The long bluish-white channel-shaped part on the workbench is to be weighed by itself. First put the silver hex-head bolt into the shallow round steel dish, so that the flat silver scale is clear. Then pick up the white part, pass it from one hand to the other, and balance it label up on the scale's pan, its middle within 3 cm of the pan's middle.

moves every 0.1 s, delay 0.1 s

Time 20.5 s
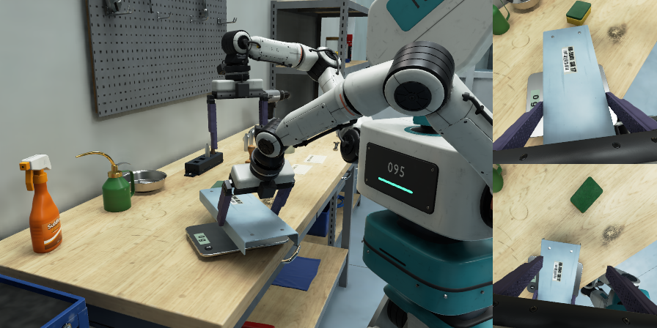C516 R497568537502600494593500537128e558517577 L503602488480583552593500536125e564513405

R501493519 L501502499500500500500
R500497509
hold
hold
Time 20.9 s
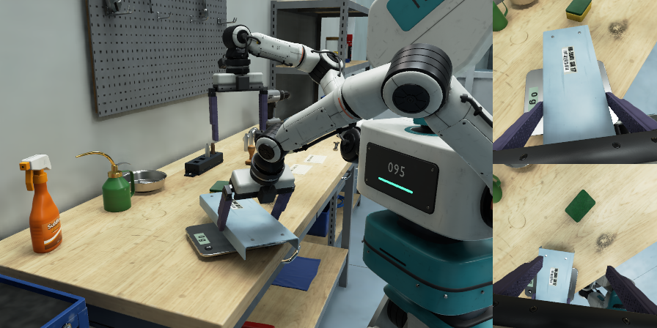C516 R497565544502600494593500537128e560519579 L503604487480584551593500537125e563514405

hold
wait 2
L500498500
L500497500
hold
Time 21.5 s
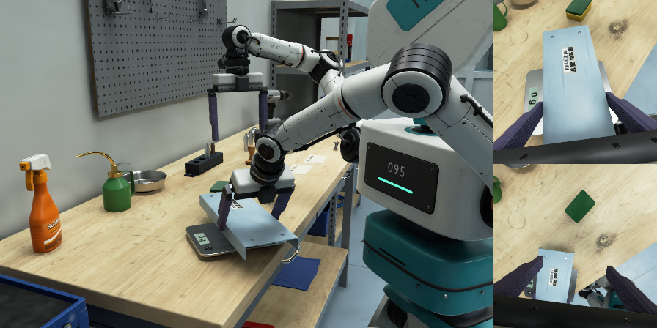C516 R497565544502600495593500537128e560519579 L503604487480584551593500536125e563514405

hold
hold
L500504501
L500510502
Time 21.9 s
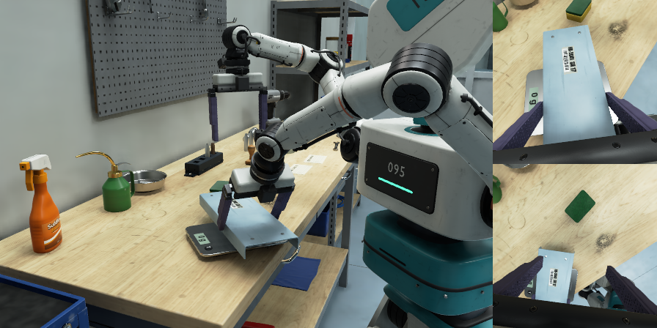C516 R497565544502600495593500537128e560519579 L503604488480584551593500537125e563514405

L500512502500500500500
L499509501e495506499
L499505500e495506495
L500502500501500500510e497504495
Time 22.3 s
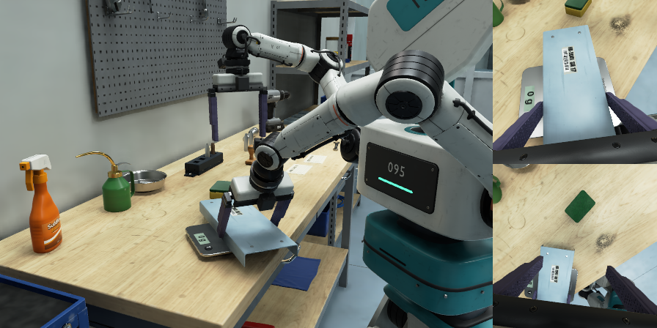C516 R497565544502600495593500537128e560519579 L503609488480584550593500537125e561516406

Le499501497
hold
hold
hold
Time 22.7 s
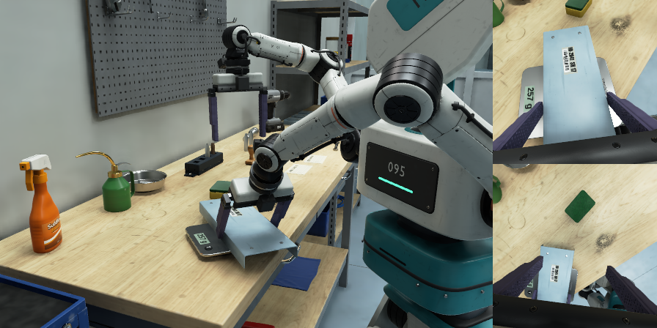C516 R497565544502600495593500537128e560519579 L502609488480584551593500537128e560517405

hold
hold
hold
hold
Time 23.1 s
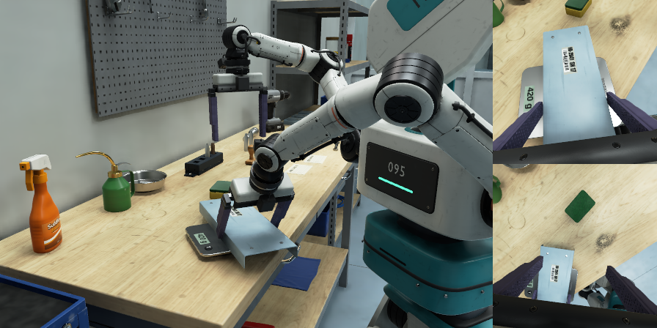C516 R497565544502600495593500537128e560519579 L502609488480584551593500537128e560517405

hold
L500502500
hold
hold
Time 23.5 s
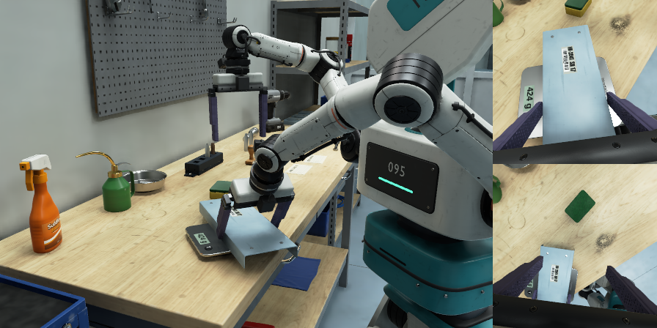C516 R497565544502600495593500537128e560519579 L503610488480584551593500537128e560517405

hold
L500492500
L500484500
L501475499
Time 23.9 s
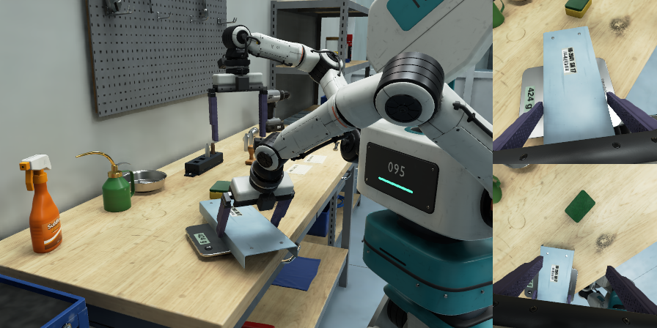C516 R497565544502600495593500537128e560519579 L502607488480584551593500537128e561517405

L501467497
L503462490
L507461483
L509461478
